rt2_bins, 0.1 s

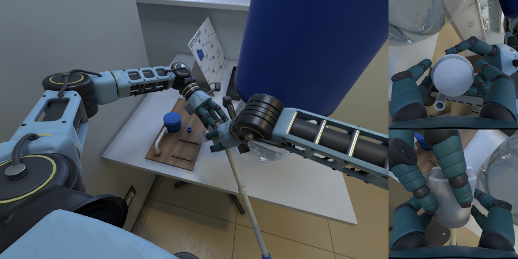R 445 163 894, 33 37 -87, 81 -59 5, 63, tips 19 -40 131, 19 39 131, -19 38 131, -19 -39 131. L 464 191 908, -23 -89 -39, -46 -26 85, 78, tips 19 48 131, 19 -47 131, -19 -50 131, -19 49 131. Base. Head 35 48. Camera 119 47 1311, 55 38 -74, 57 -82 0

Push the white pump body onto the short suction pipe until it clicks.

0 128 128 128 128 128 128 145 128 128 128 128 128 128 128 128 128 128 128 128 128 128 128 128 128 128 66 128 128 128 128 128 128 128 128 128 128 128 128 128 128 128 128 128
